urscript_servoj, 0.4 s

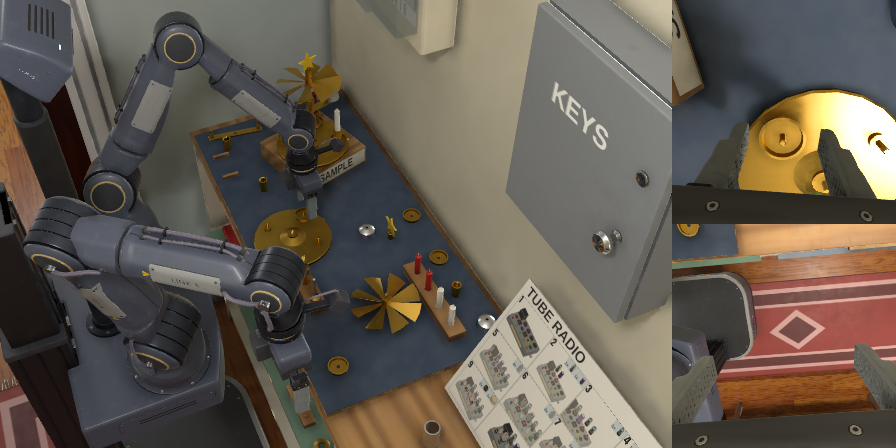R joints 40 -20 2 97 -15 91 -40, 210 -440 339, 0 0 -100, 0 -100 0, 110. L joints -16 38 -7 103 -22 44 26, 462 143 60, 2 0 -100, 0 -100 0, 55. Torso joints 498. Base. Camera 34 -1103 1386, 26 64 -73, 92 -40 -3
servoj([0.6921, -0.3538, 0.0289, 1.6922, -0.2632, 1.5828, -0.6963]) # right
rq_move(0) # right
servoj([-0.2717, 0.6623, -0.1273, 1.7993, -0.3910, 0.7661, 0.4606]) # left
rq_move(127) # left
set_torso([0.498])
set_base([0.000, 0.000, 0.0000])

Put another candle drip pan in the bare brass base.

servoj([-0.2242, 0.7887, -0.1111, 1.5231, -0.3720, 0.8511, 0.3837]) # left
